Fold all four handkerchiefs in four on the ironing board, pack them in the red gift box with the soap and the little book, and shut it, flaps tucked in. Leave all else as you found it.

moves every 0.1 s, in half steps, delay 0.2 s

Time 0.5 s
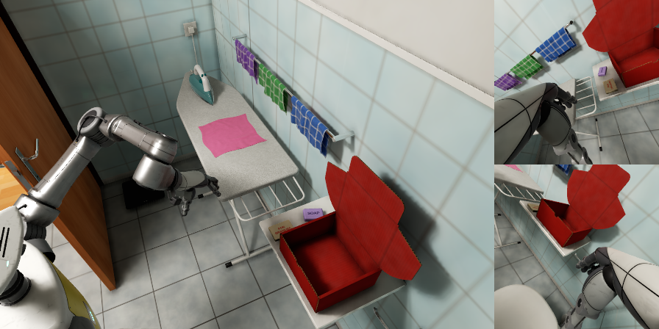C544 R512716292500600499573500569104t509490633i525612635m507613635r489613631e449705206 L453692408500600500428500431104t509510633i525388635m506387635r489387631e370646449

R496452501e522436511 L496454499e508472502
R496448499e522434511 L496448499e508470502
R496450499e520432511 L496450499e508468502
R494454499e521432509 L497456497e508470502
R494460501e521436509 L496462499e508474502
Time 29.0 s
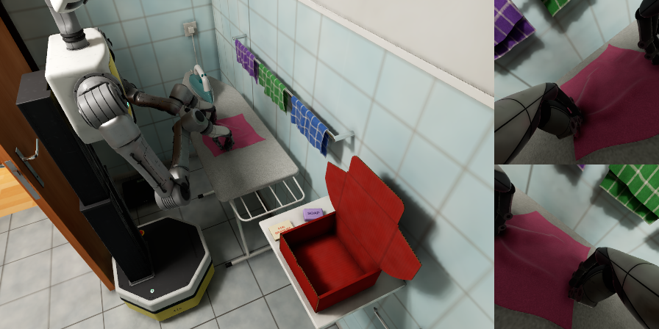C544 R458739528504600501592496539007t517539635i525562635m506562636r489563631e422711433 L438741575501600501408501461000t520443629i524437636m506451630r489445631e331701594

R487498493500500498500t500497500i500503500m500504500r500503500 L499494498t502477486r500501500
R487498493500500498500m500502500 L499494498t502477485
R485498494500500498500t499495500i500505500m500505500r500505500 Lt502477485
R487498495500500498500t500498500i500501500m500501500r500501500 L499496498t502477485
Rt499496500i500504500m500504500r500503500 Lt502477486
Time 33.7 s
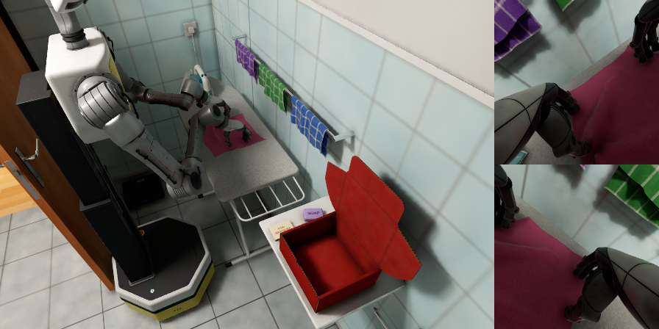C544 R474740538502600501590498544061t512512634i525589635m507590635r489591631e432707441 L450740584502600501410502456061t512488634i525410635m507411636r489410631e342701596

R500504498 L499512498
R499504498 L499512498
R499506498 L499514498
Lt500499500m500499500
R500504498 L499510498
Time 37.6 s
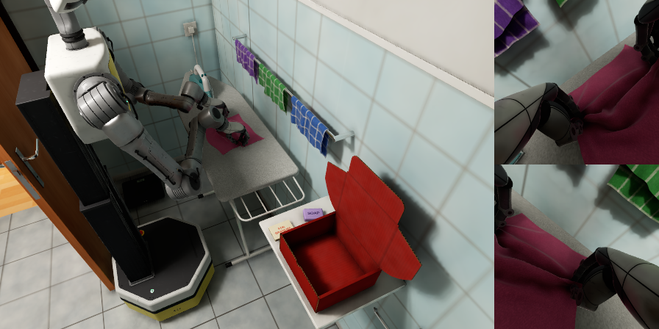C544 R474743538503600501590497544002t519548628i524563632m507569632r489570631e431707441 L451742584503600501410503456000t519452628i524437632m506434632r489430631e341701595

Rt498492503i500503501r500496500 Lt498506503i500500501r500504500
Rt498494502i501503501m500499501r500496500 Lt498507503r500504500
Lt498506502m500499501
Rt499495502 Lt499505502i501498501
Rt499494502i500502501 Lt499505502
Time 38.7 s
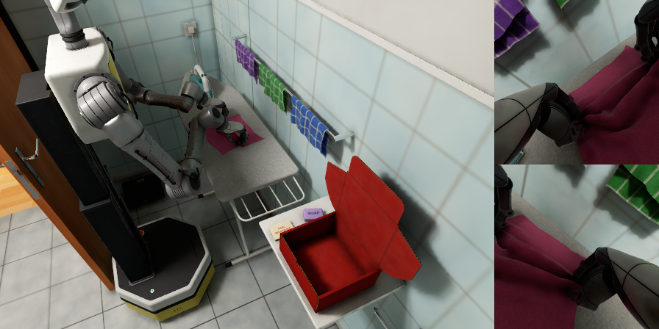C544 R474742538503600501590497543014t517538633i524568635m507568635r489566631e431707441 L451742584503600502410504456015t517462632i524431635m506431634r489430631e341701595

R500492498t499494501i500501500m500502500r500504500 Lt499504502m500501501r500503500
R500492498t499494500i500503500m500504500r500505500 Li500499500m500499500r500503500
R500494500t500498500m500501500r500502500 L496504499t500495499i499504499m500502499r500505500
R502496500500500502500t499495500i500505500m500505500r500505500e516494502 Lt501487496i499509498m500505499
R504496501499500504500t500499500i500502500m500501500r500501500e524490502 L498502500t501484494i499511497m500506498
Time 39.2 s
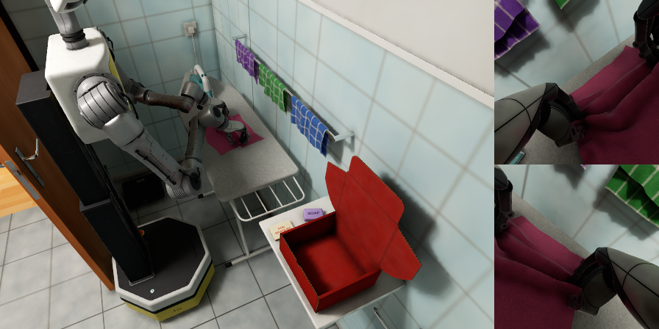C544 R474740538503600501590497544029t515528634i524573635m507573635r489574631e432707441 L450742584503600502410503456011t517460633i524434635m506432634r489435631e341701595

R508496502t499496500i500504500m500504500r500504500 L499500498500500502500t501486495r500502500
R505496503499500504500t500498500i500502500m500502500r500502500 Lt500491497i499507498m500503499
R505496503t499495500i500505500m500505500r500505500 L499498498t500491497
R505496503500500502500t500498500i500501500m500501500r500501500 L499498498t500491497m500503500r500502500
R506498501499500504500t499496500i500504500m500504500r500504500 Lt500490496i499509497
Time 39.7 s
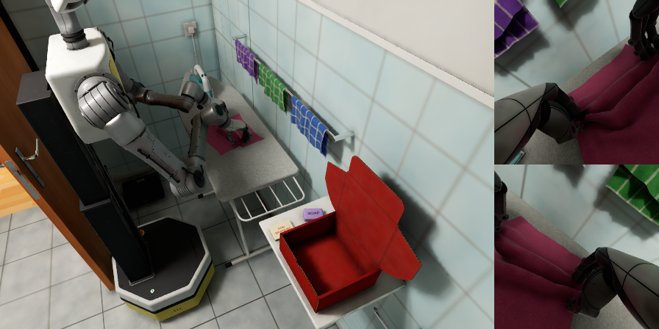C544 R476740539500600500590500544039t514523634i524578635m507578635r489579631e435705442 L450742584502600501410503456000t518452631i524437634m506437633r489437631e341701595

R504498501t500498500i500502500m500502500r500501500 Lt500490496m500503499r500502500
R502500500498500501500t499496500i500505500m500505500r500505500 L499498498t500489496i499510497m500503499
R500500498498500501500t499495500i500505500m500505500r500506500 Lt500489496r500501500
R500500498500500502500r500505500 L499498498t500489495m500503499r500501500
R500500498500500502500 Lt500488495i498510496m500504499r500501500
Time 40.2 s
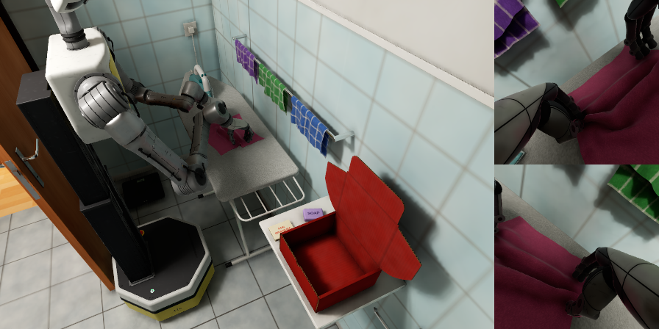C544 R477740540498600499590503544050t513518634i524584635m507584635r489585631e437704444 L450742584502600501410502456000t518452631i525437635m506439634r489440631e341701595

Rm500501500 Lt500488495r500501500
R499500498t500499500 Lt500488495
Lt500488495i499511496r500501500
Lt500488495
Lt500488495
Lt500488495
Lt500488495
Lt501488495
Lt501488495
Lt501488495
R500500498 Lt501488495
R500504498 Lt501488495
R502504500 Lt501488495
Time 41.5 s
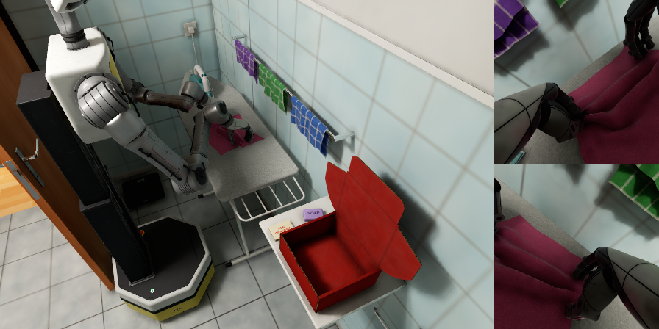C544 R477740540497600498590503544055t513515634i525586635m507587635r488587631e437704444 L450742584502600501410502456000t518452631i525438635m507439634r489442631e341701595

R502504500 Lt501488495
R502504500 Lt501488495
R500504498 Lt501488495
R500506498i501502500 Lt501488495
Rm500502500 Lt501488495
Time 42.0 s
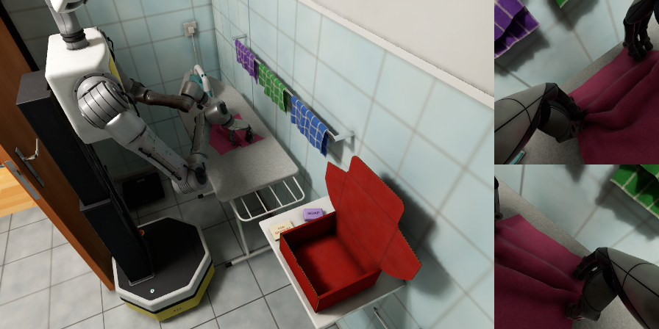C544 R478741541497600499590503544054t513515634i524585635m507585635r488587631e437704444 L450742584502600501410502456000t518452631i525438635m507439634r489442631e341701595

Lt501488495
Ri501504501m500503501 Lt501488495
Lt501488495
Rm500503501 Lt501488495
Ri501505501 Lt501488495
Ri501505500 Lt501488495
Rt500501500i500502500m500500501r500499500 Lt501488495
Lt501488495
Rt500503500i500499500m500498500r500497500 Lt501488495
Rt500505500i500498500m500499500r500495500 Lt501488495
Rt500501500i500499500r500499500 Lt501488495
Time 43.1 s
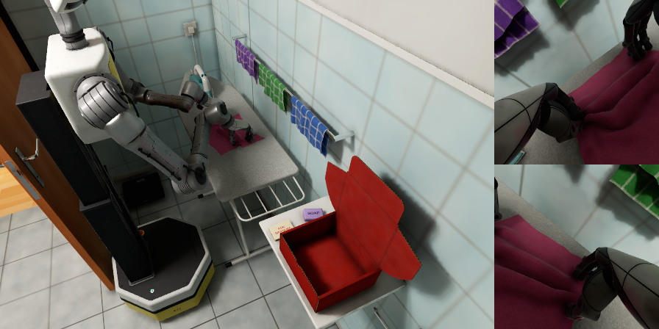C544 R478741541498600499590502544052t513516634i525584635m507585635r489586631e437704444 L450742584502600501410502456000t518452631i525438635m507439634r489442631e341701595

Rt500501500r500498500 Lt501488495
Rt500508499i500495500m500498500r500496500 Lt501488495
Rt501516497i500491499m500495499 Lt501488495
Rt501520496i499488498m500493499r500496500 Lt501488495
Rt500511498r500496500 Lt501488495
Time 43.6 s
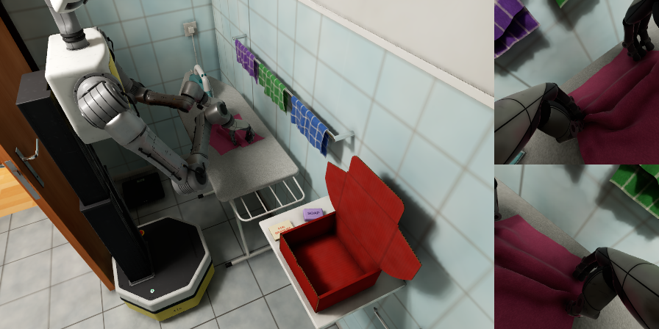C544 R478742541498600499590502544035t515530633i525580635m507581634r489580631e437704444 L450742584502600501410502456000t518452631i525438635m507439634r489442631e341701595

Rt499503499i500494499 Lt501488495
R497504495t498494502i501501501m500500501r501500500 Lt501488495
Rt497488502i501506501m500501501r500504500 Lt501488495
Rt497486502i501508501m500502501r500505500 Lt501488495
Ri500508501m500502501 Lt501488495
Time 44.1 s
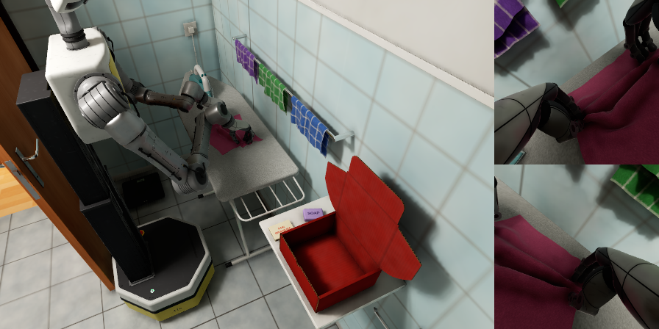C544 R478742541498600499590503544033t515528633i525575634m507579634r489579631e437704444 L450742584502600501410502456000t518452631i525438635m507439634r489442631e341701595

Ri500507502 Lt501488495
R499506498t500500501i500505502m500500502r500499500 Lt501488495
Lt501488495
R499506498t500502500i501501501m500499501r500497500 Lt501488495
R499506498m500498500 Lt501488495
R499504498t500503500i500499500m500497500r500498500 Lt501488495
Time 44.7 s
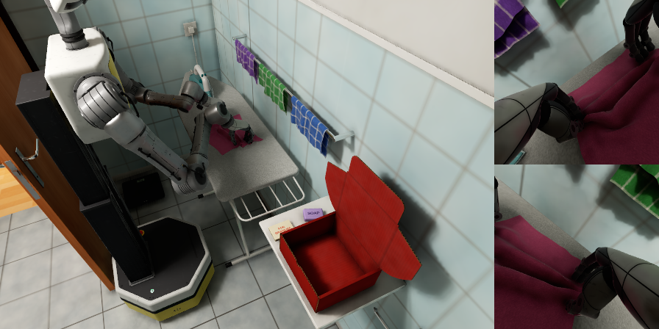C544 R478741541498600499590502544040t514522634i524577635m506579635r489580631e437704444 L450742584502600501410502456000t518452631i525438635m507439634r489442631e341701595

Rt500504500i500498500m500499500r500495500 Lt501488495
Rt500501500i500499500r500499500 Lt501488495
Rt500501500r500498500 Lt501488495
Rt501508498i500496499m500497499r500496500 Lt501488495
Rt501516496i500491498m500495499 Lt501488495
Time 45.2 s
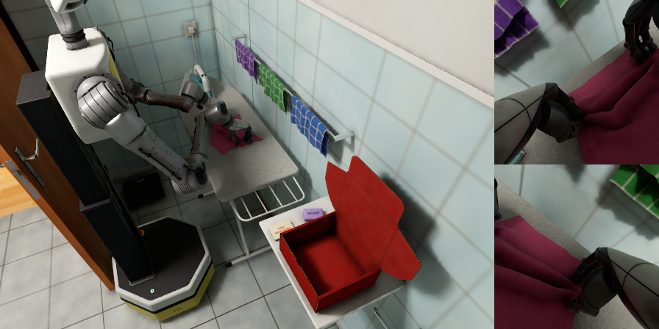C544 R478741541498600499590503544035t514525634i524576635m506578635r489576631e437704445 L450742584502600501410502456000t518452631i525438635m507439634r489442631e341701595

Rt502520494i499488497m500494498 Lt501488495
Rt501515496i499490498m500495499r500498500 Lt501488495
R497502495t500509498i499494499m500495500r500497500 Lt501488495
R499502496t499504500i500497500r500497500 Lt501488495
R499504498t498499501m500497500r500496500 Lt501488495
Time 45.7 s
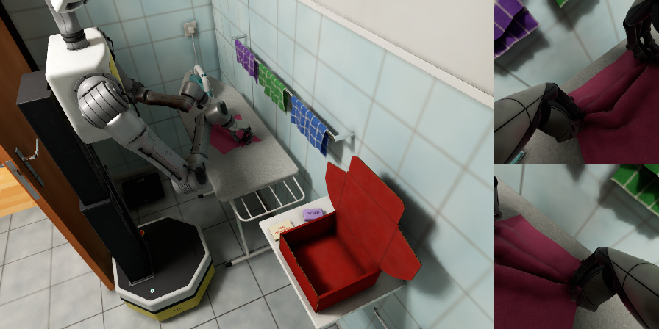C544 R478742541497600499590503544004t518547629i524563633m506571633r489570631e437704445 L450742584502600501410502456000t518452631i525438635m507439634r489442631e341701595

Rt498496502i501500501m500498501r500496500 Lt501488495
Rt498494502i501502501m500499501 Lt501488495
Rt498493502r500497500 Lt501488495
Rt498494502i500503501 Lt501488495
Rt499495502m500500501 Lt501488495
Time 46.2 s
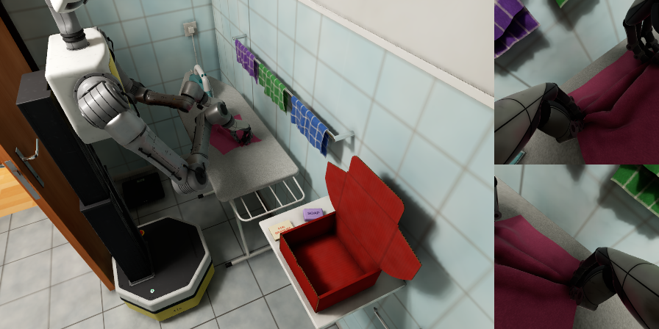C544 R478742541497600499590503544007t517542631i524563633m506569634r489565631e437704445 L450742584502600501410502456000t518452631i525438635m507439634r489442631e341701595

Rt499496501i500503501 Lt501488495
Rt499496501i501504501 Lt501488495
Lt501488495
Rt499497501 Lt501488495
Ri500503501m500501501 Lt501488495
R497506495t499497501r500501500 Lt501488495
Rt500498501 Lt501488495
Rt500500501i501500501m500497501r500501500 Lt501488495
R497508495502500500500t500502501r500499500 Lt501488495
R497508495502500499500t500503501i500499501m500500501r500498500 Lt501488495
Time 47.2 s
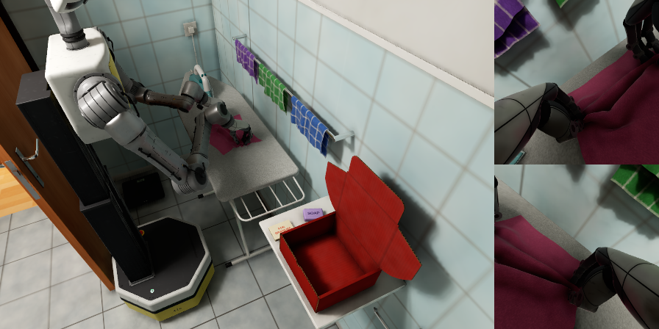C544 R478742541497600499590503544014t516537634i524565634m506569634r489565631e437704444 L450742584502600501410502456000t518452631i525438635m507439634r489442631e341701595

R497506495t501504500i500498501m500502500r500496500 Lt501488495
Rt501506499i500496500r500495500 Lt501488495
R499506498500502498500t501506500i500495500r500495500 Lt501488495
Ri500499500r500495500 Lt501488495
R497506497500500500500r500494500 Lt501488495
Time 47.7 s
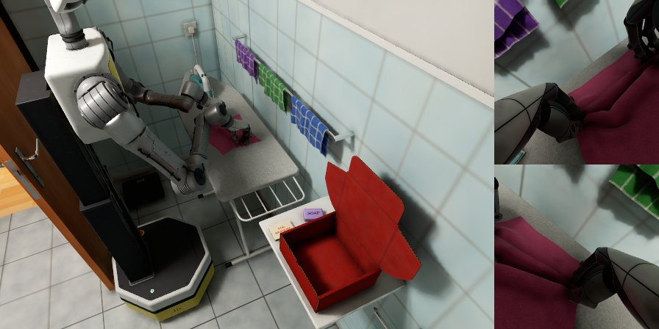C544 R478742541499600500590501544009t517541635i525562636m506570635r489559632e436705444 L450742584502600501410502456000t518452631i525438635m507439634r489442631e341701595

R499506498t501509497i499494498m500497500r500501500 Lt501488495
Rt502516494i498489497m500495499 Lt501488495
Rt502522490i498487495m500493498 Lt501488495
Rt502520491 Lt501488495
Rt502520492 Lt501488495
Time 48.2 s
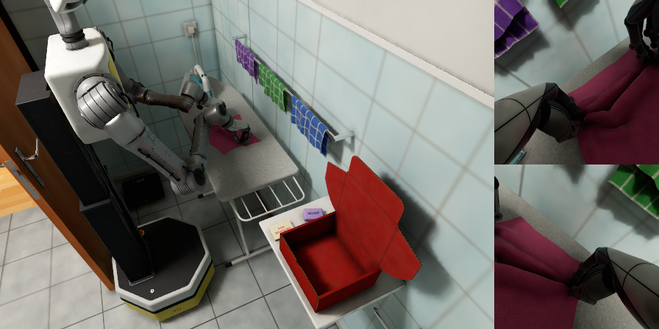C544 R478742540499600500590501544001t518545634i524559635m506566634r489558632e436705444 L450742584502600501410502456000t518452631i525438635m507439634r489442631e341701595

Rt502519492 Lt501488495
Rt502519492i498488496 Lt501488495
Rt502519492 Lt501488495
Rt502519492 Lt501488495
Rt502519492r500499500 Lt501488495
Rt502519492 Lt501488495
Rt502519492 Lt501488495
Rt502519492 Lt501488495
R499504498t502519492 Lt501488495
R499502498t502519492 L500496498t501488495
R499500498t502519492i497488495 L500492498t501488495
R497494497t502519492e511494498 L500488500500500502500t501488495
R497486497t502519492e517490496 L500484500t501488495
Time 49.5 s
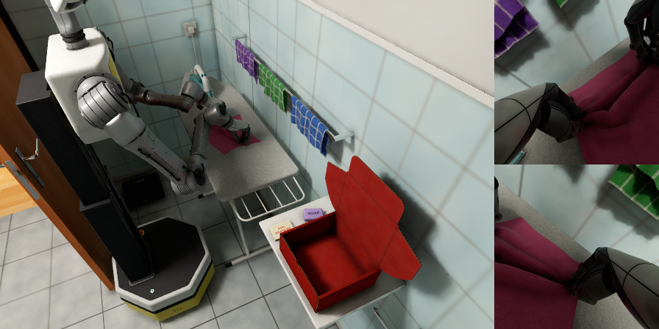C544 R478742540499600500590501544000t518547634i525559636m506563633r489558632e436705444 L450741584502600501410502456000t518452631i525438635m507439634r489442631e342701595

R497480495500502498500t502518492m500498500e521488497 L502478499498502501500t501488495
R495474497t502518492i498487495e523488499 L500474498t501488495
R495472497500502500500t502518492 L500472500500502502500t501488495
R495472495t502519492 L502472499t501488495
R495470497500502500500t502519492 L502470499t501488495
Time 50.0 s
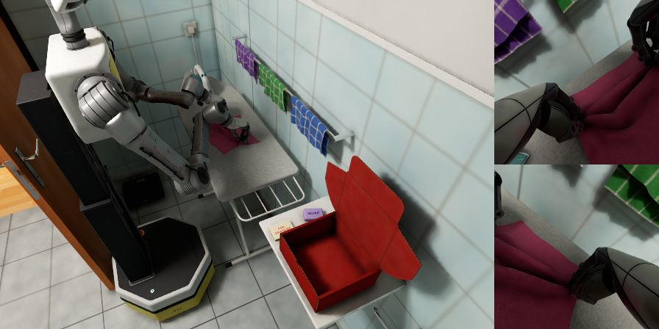C544 R477737540500600500590500543000t518547633i525559636m506562634r489558632e440703443 L451737584501600500410501457000t518452631i525438635m507439634r489442631e343700598

R495470497t502518492 L502470499t501488495
R495470497t502518492i497486495 L500470500500502502500t501488495
R495470497t502518492r500499500 L500470500t501488495
R495470497500502500500t502518492 L502468499t501488495
R495470495t502519492m500498499 L502468500500502500500t501488495
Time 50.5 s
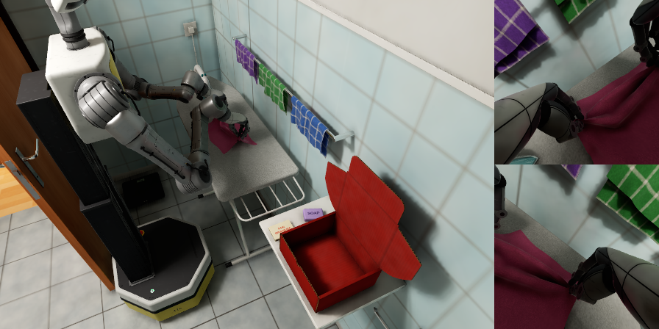C544 R476730540500600500591500542000t518548633i526560636m506562634r489558632e441702444 L451729584500600500409500458000t518452631i525438635m507439634r489442631e346698600

R493468494500502500500t502519492 L502468500t501488495
R493468494t502519492e513492507 L502468500t501488495
R493468494t502519492 L502468500t501488495
R493468494500502500500t502519492 L502466500500502500500t501488495
R493466494t502519492 L502466500t501488495e515486516
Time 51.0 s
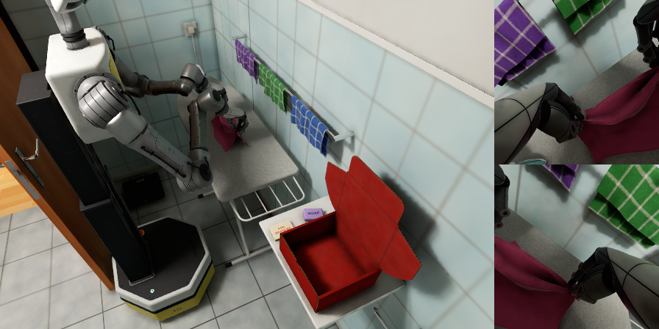C544 R475721539500600500591500541000t518548633i526560636m507562634r489557632e443701445 L452720585500600500409500459000t518452631i525438635m507439634r489442631e349696602

R493466494t502519492i497485494 L500466500t501488495e515486516
R493470494t502519492 L500470500500502500500t501488495
R495474495498502500500t502519492 L502474500t501488495
R495482495t502518492r500499500 L500480498t501488495
R497488497t502518492 L499488498t501488495
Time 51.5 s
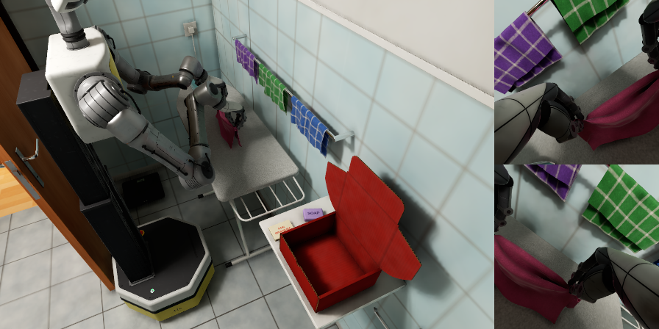C544 R473713538500600500592500539000t518549633i527560636m507562634r489557632e443700448 L453713586500600500408500461000t518452631i525438635m507439634r489442631e352693606

Rt502518492 L499494498t501488495
Rt502518492 Lt501488495
R499498496t502518492 Lt501488495
Rt502518492 Lt501488495
Rt502518492 Lt501488495
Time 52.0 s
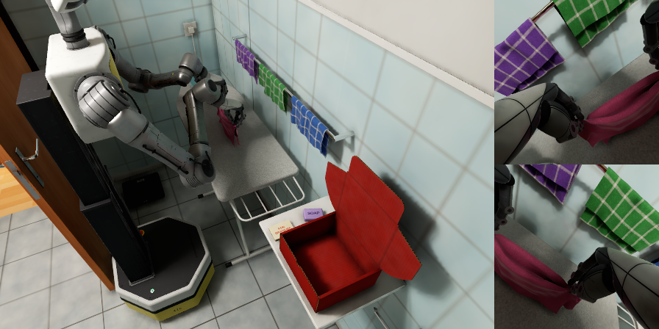C544 R473712538500600500592500539000t518549633i527560636m507562634r489556632e444700448 L453711586500600500408500461000t518452631i525438635m507439634r489442631e353693606

Rt502518492 Lt501488495
Rt502518492 Lt501488495
Rt502518492 Lt501488495
Rt502518492 Lt501488495
Rt502518492 Lt501488495
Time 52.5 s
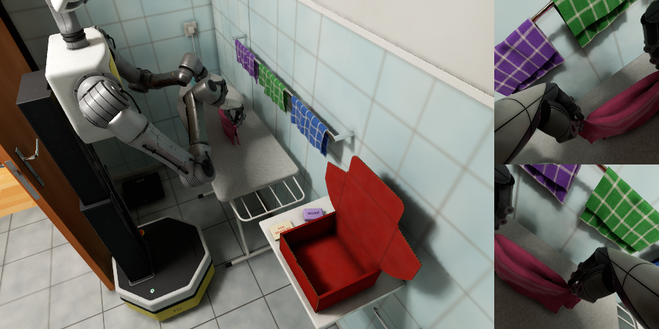C544 R473712538500600499592500539000t518549633i527560636m507562634r489556632e444700448 L453711586500600500408500461000t518452631i525438635m507439634r489442631e353693606

Rt502518492 Lt501488495
Rt502518492 Lt501488495
Rt502518492 Lt501488495
R499500498t502518492 Lt501488495
Rt502518492 L499500498t501488495
R500504498502500500500t502518492 L500504498t501488495
R502508499t502518492 L500510498t501488495
R505510497t502518492 L502514499t501488495
R507512497t502518492 L506516501t501488495
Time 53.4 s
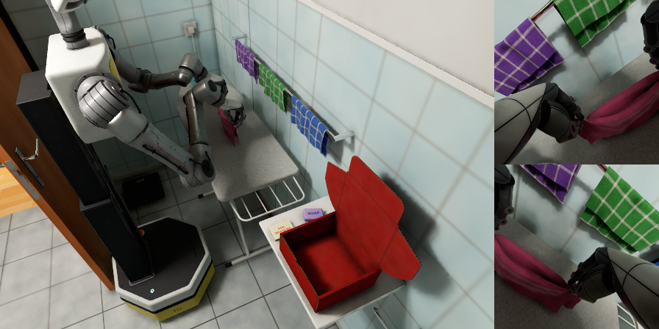C544 R473713538500600500592500539000t518549633i527560636m507562634r489556632e443700448 L453713586500600500408499461000t518452631i525438635m507439634r489442631e352693606

R512514503500500502500t502518492 L512514503t501488495
R517514506t502518492 L518514504500500502500t501488495
R523512507500500502500t502518492 L523512507t501488495
R527512508499500504500t502518492 L526510510500500502500t501488495
R527512508t502518492 L527510508500500502500t501488495
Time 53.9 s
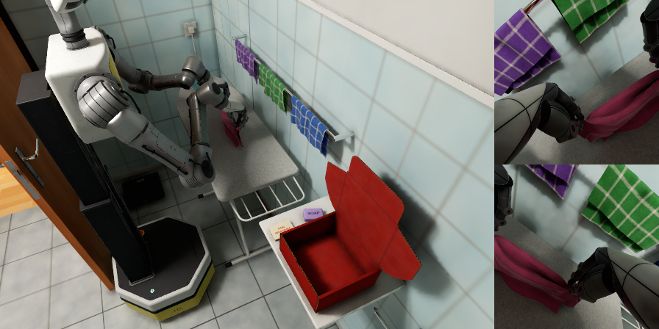C544 R477717539498600499592502539000t518549633i527560636m507562634r489556632e444700448 L457717587498600499408498461000t518452631i525438635m507439634r489442631e355694605

R527512508500500502500t502518492 L525512508499500504500t501488495
R525514508499500504500t502518492 L525514508499500504500t501488495
R525514508t502518492e517490508 L524514510t501488495
R524516510499500504500t502518492e524484504 L524516510498500501500t501488495
R525516508499500504500t502518492e534476502 L525516508497500503500t501488495
